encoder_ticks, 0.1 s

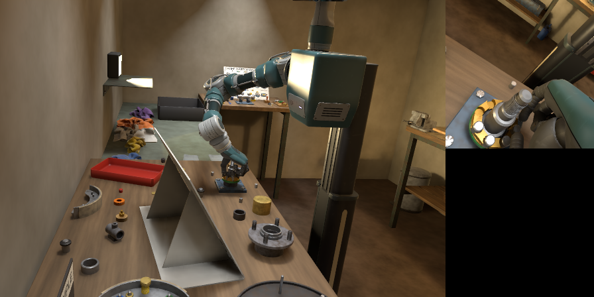R joints 62 46 -99 120 92 -89 -102, 248 -134 52, 1 -11 -99, -100 1 -1, 7, tips 18 30 106, 18 62 108, 6 43 68, -10 42 59, -22 41 53. Torso joints 806. Base. Camera 566 1112 555, -20 -93 -29, -98 18 8
2753,2571,917,3415,3096,1038,886,7,18,30,106,18,62,108,6,43,68,-10,42,59,-22,41,53,806,0,0,2048

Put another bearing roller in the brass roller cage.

2756,2569,920,3420,3100,1035,892,9,17,30,106,18,64,108,6,44,73,-10,40,64,-21,40,57,806,0,0,2048
